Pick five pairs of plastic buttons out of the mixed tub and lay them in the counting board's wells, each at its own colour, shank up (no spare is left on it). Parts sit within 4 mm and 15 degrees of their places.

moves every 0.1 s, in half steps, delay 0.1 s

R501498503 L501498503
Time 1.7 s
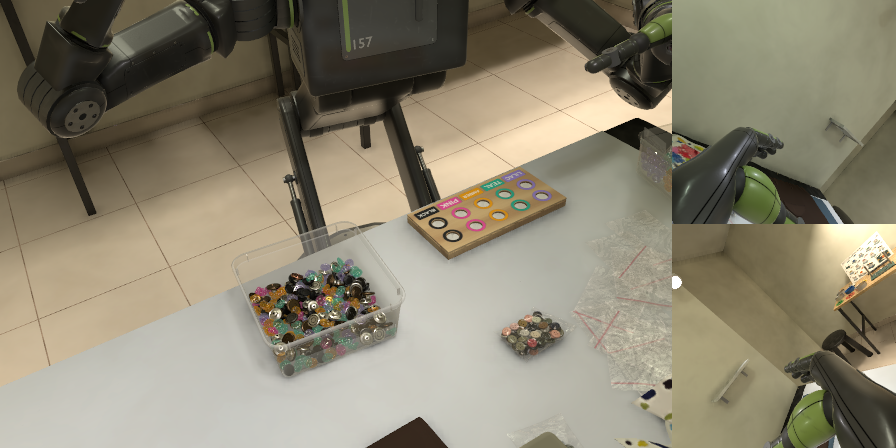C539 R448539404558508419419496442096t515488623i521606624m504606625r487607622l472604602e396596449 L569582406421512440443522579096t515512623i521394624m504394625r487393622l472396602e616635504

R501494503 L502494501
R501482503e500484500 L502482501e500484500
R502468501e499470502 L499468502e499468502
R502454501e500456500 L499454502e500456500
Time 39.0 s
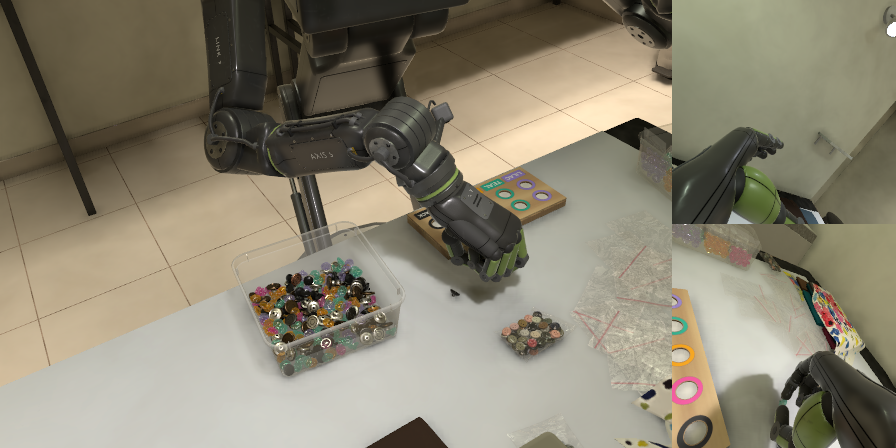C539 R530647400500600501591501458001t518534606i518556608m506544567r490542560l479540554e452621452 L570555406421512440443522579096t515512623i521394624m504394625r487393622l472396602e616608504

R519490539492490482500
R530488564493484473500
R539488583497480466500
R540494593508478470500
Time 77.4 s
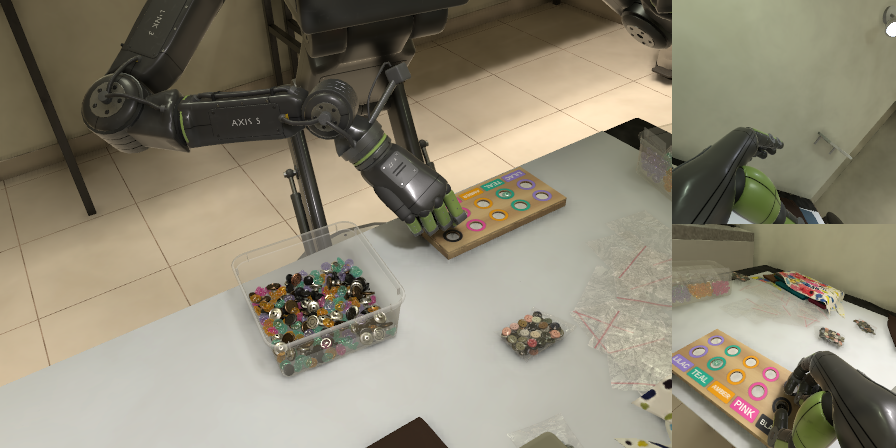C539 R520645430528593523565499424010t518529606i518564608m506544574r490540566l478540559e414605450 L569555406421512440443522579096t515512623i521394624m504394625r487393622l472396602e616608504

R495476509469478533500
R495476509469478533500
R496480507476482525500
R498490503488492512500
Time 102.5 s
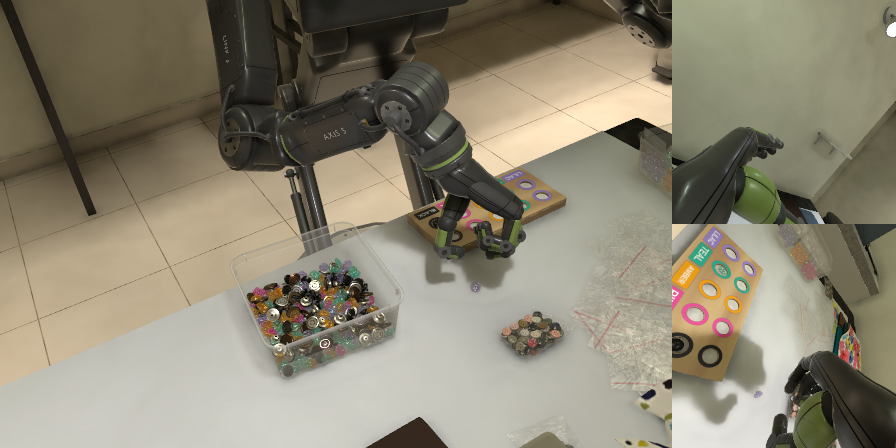C539 R527639397484592465598518502013t517526606i518564606m506543573r490541565l479539558e458619450 L570555406421512440443522579096t515512623i521394624m504394625r487393622l472396602e616608504

R501510503479538499500t500501500i500499501r500500501l500500501e479502499
R498512503481538500500t501508497i502491496m500500498r500501498l500501498e489502503
R498512503481538500500t500502500i500499500m501500500r499500500l501500500e498502503
R501512503479538499500t500499501i499504501m500500501r500500501l500500501e510510511
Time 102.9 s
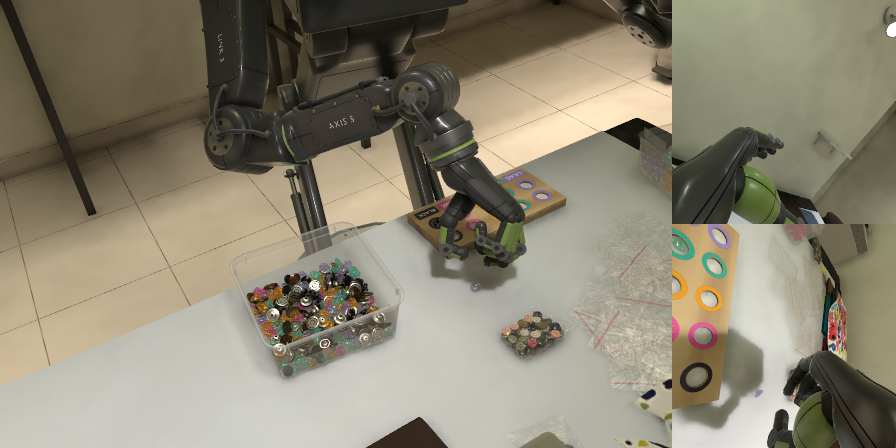C539 R527642397472586458594517472006t517530604i519560605m506543573r490541564l479539558e453619450 L570555406421512440443522579096t515512623i521394624m504394625r487393622l472396602e616608504

R502514504479538499500
R501512503479538499500r500500501
R501512503479538499500
R501512503479538499500
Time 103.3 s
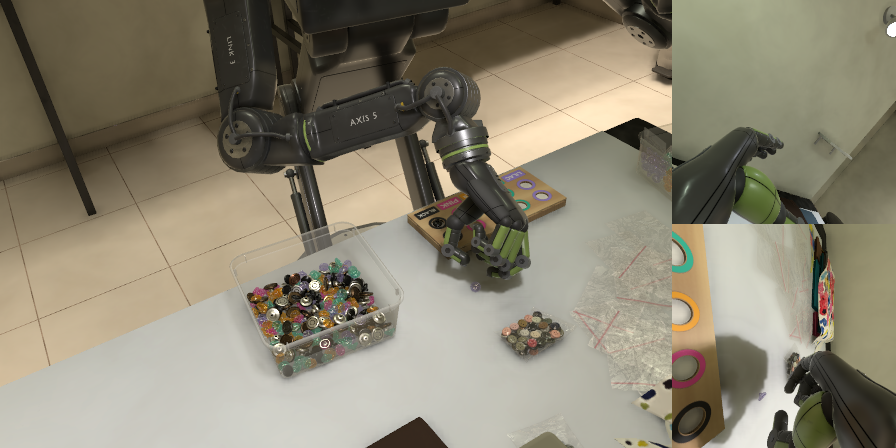C539 R527645398459580456582511444012t517528606i517566607m506543574r490540566l478539560e457622453 L570555406421512440443522579096t515512623i521394624m504394625r487393622l472396602e616608504

R501512503479536499500
R499510502481534500500
R499506502486526501500
R499504502492516502500
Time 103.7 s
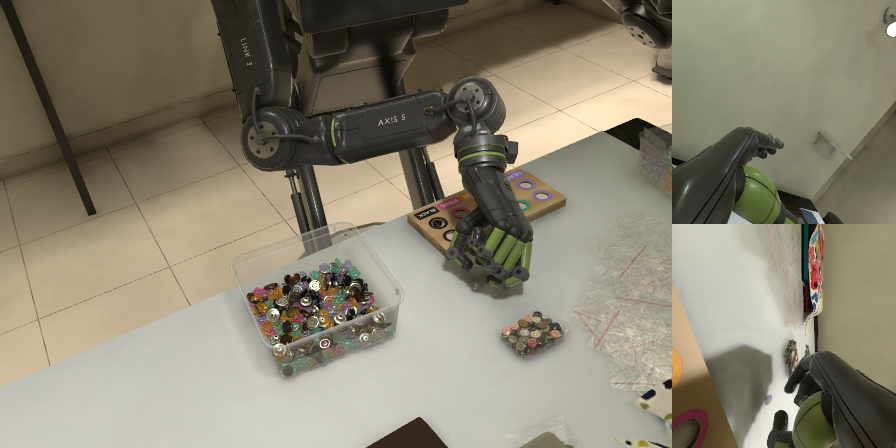C539 R526647398447573457564502423012t517528606i517566607m506543574r490540566l478539560e465625458 L570555406421512440443522579096t515512623i521394624m504394625r487393622l472396602e616608504

hold
R497498501498502499500
hold
hold
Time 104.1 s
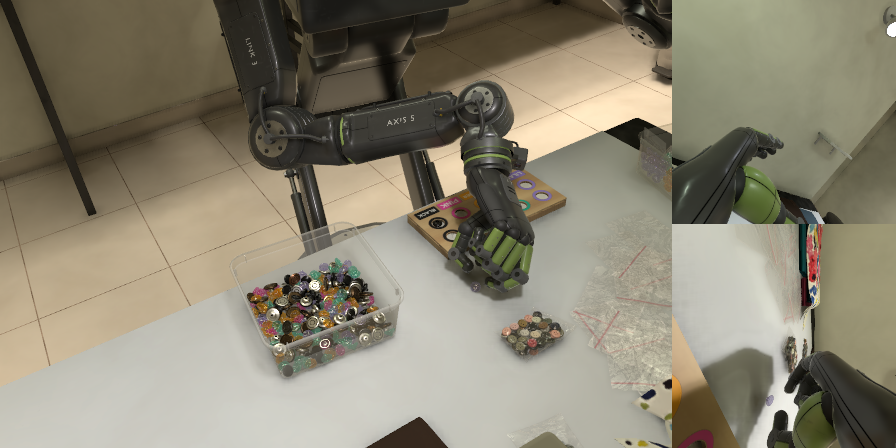C539 R526648398445572458560500420012t517528606i517566607m506543574r490540566l478539560e467625459 L570555406421512440443522579096t515512623i521394624m504394625r487393622l472396602e616608504

R500504504500490500500
R499512506500480500500
R496516507500480500500
R496514507500486500500
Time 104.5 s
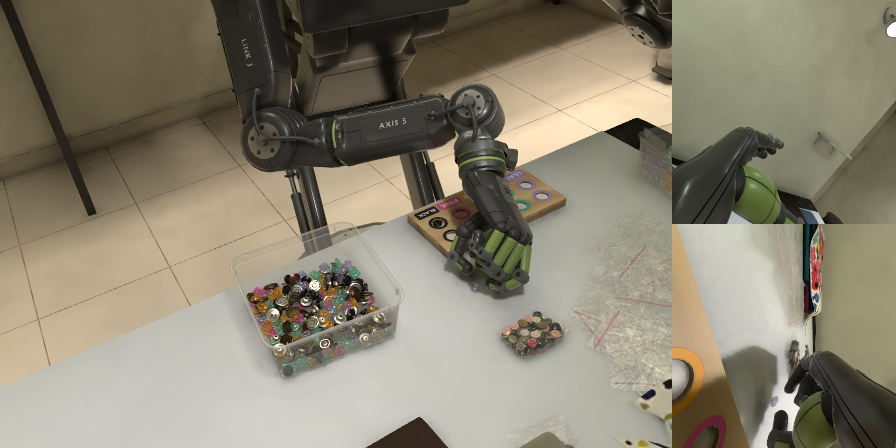C539 R527649399448572454566500425012t517528606i517566607m506543574r490540566l478539560e464626459 L570555406421512440443522579096t515512623i521394624m504394625r487393622l472396602e616608504

R498510503500492500500
R500506500
R500504500
R499500502
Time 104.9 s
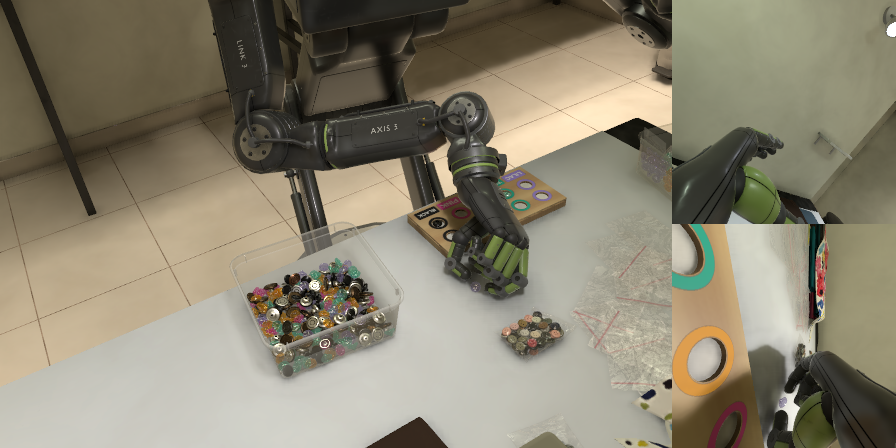C539 R527652399451572451571500429012t517528606i517566607m506543574r490540566l478539560e461627459 L570555406421512440443522579096t515512623i521394624m504394625r487393622l472396602e616608504

hold
hold
Rt500505500i500496500
hold
Ri500496500
